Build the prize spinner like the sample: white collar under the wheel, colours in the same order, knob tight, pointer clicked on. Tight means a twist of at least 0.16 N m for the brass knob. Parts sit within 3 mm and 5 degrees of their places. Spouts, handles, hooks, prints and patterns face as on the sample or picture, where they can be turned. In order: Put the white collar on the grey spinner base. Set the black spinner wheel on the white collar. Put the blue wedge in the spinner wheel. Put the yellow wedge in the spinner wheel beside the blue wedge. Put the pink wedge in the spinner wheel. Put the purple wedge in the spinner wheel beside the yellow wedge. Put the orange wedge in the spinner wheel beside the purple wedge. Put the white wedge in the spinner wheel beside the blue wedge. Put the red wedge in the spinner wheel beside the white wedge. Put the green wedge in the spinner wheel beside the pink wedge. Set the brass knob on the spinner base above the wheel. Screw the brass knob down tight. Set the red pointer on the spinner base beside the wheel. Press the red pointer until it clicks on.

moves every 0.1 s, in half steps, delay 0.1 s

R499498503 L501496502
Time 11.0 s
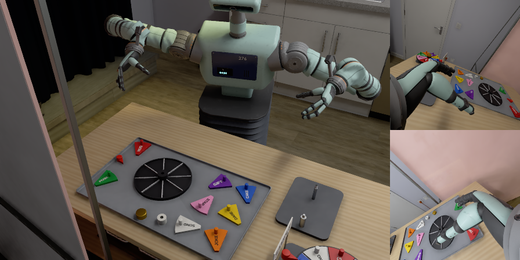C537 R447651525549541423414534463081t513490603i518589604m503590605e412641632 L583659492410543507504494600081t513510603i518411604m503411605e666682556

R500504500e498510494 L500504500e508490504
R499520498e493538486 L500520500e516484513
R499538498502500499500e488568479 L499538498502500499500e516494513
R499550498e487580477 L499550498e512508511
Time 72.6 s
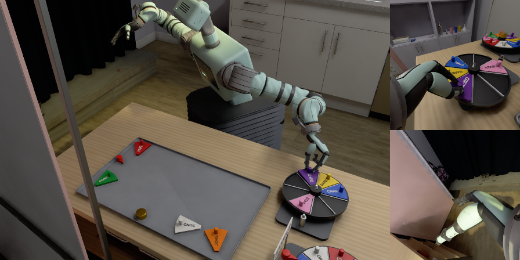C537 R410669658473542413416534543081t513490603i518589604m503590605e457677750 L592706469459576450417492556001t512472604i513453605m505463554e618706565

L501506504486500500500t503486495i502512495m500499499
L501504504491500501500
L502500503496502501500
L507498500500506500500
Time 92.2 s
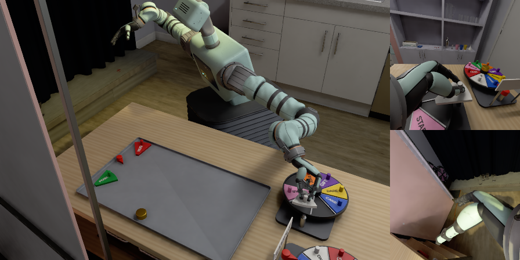C537 R410669658473542413416534543081t513490603i518589604m503590605e457678750 L579694427479561424404502529001t516471605i516452606m505462552e602697527

L560506503498478501500
L550516502497484499500e507506510
L536524502e509506513
L518522502500498500500e507504510
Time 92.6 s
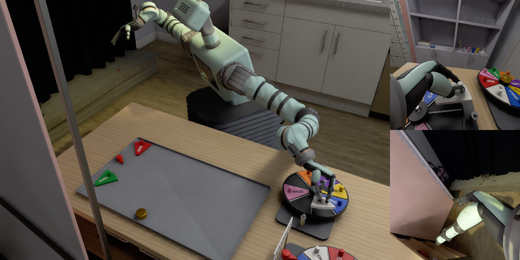C537 R410669658473542413416534543081t513490603i518589604m503590605e457677750 L590698427487560421402502517001t516471605i516452606m505462552e603698529

L507518503e501504502
hold
hold
hold
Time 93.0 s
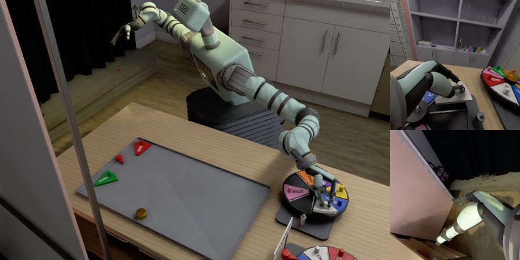C537 R409669658473542413416534543081t513490603i518589604m503590605e457678750 L591701427488560421401502517001t516471605i516452606m505462552e604699529

L502498503
L502498503500498500500
L502498503504496502500e490510492
L503502508507494503500e486516490
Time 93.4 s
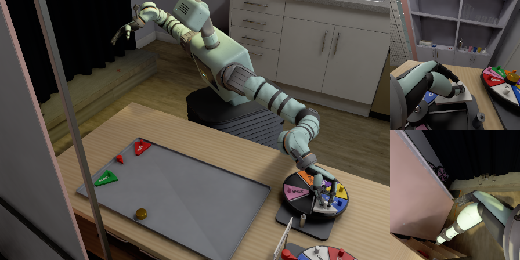C537 R410669658473542413416534543081t513490603i518589604m503590605e457678750 L591701428488561422401501516001t516471605i516452606m505462552e603700529

L505508507507494503500e487516492
L503514505506494501500e488516493
L502514503e491518497
L501510504e497508499
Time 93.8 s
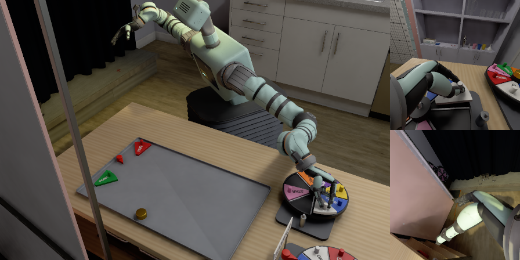C537 R410669658473542413416534543081t513490603i518589604m503590605e457677750 L592704429491564424401500512001t516471605i516452606m505462552e601704528

L502508506503500501500e499506503
L501504509506500501500e499504503
L501502509508500502500
L501502504513500501500
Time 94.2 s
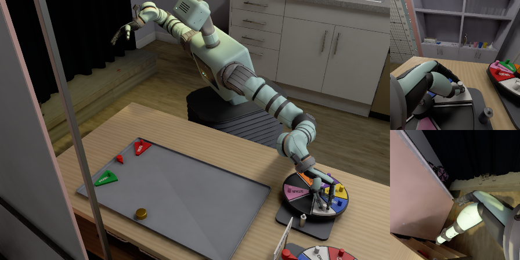C537 R410669658473542413416534543081t513490603i518589604m503590605e457677750 L592706430491567426401499512001t516471605i516452606m505462552e601704528

L500502500514500500500
L501502497514500500500
L502500499510500500500
L501500502504502499500
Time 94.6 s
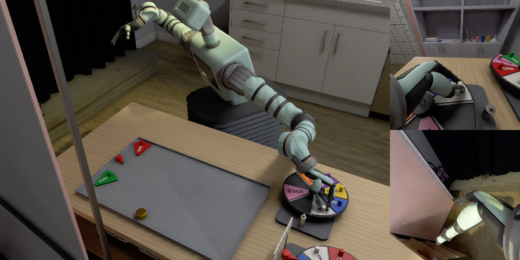C537 R410669658473542413416534543081t513490603i518589604m503590605e457677750 L592708430491574433401498512001t516471605i516452606m505462552e599702526

L498498501500506500500
L494498502500512500500
L489498502500522500500
L487496502500530500500
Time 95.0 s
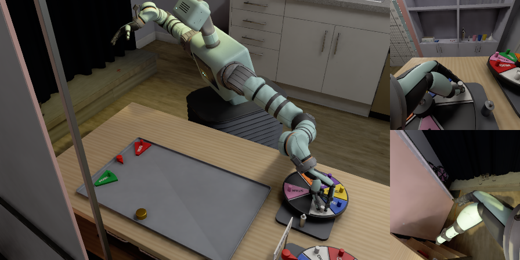C537 R410669658473542413416534543081t513490603i518589604m503590605e457677750 L590708430485574435402498521001t516471605i516452606m505462552e601703527

L483496504498532501500
L485498506498532501500
L485496506500532500500e515500519
L485496506500532500500e514498517
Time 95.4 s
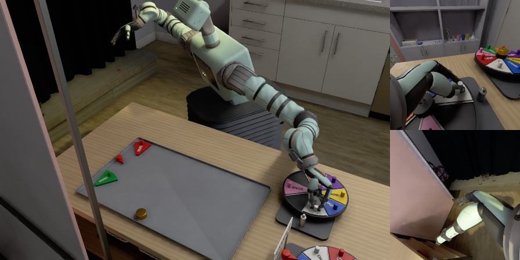C537 R410669658473542413416534543081t513490603i518589604m503590605e457677750 L586708431469574440410498544001t516471605i516452606m505462552e604703532

L483496507498532501500e514498517
L484496508498532501500e516490516
L485498510500532500500e513494515
L486498512501532502500e508500512
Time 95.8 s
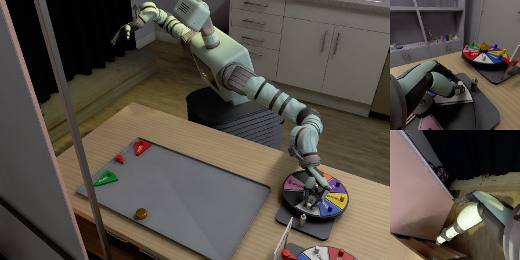C537 R410669658473542413416534543081t513490603i518589604m503590605e457678750 L582708432457574448422499562001t516471605i516452606m505462552e606702534

L488498511501532502500e507500510
L489498512500532500500
L487496513500532500500
L487496513500532500500
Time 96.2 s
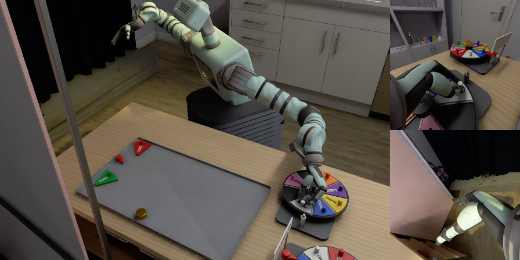C537 R410669658473542413416534543081t513490603i518589604m503590605e457678750 L578708435445574462442498581001t516471605i516452606m505462552e609702538

L490496514498532501500
L491498516498532501500i500516493
L492498517500532500500
L492498517500532500500
